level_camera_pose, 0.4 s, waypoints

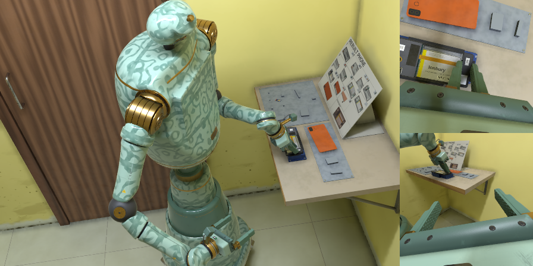R -49 1374 992, 76 7 65, 64 -24 -73, 110. L 197 1415 1382, 52 85 5, 9 0 -100, 18. Base. Camera 2285, -9 68 73, 99 14 0
R488843498576507565564476427110 L549854595552585505509500400018 B500500500

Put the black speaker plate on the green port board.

R488844498 L549854595552585505509500400022
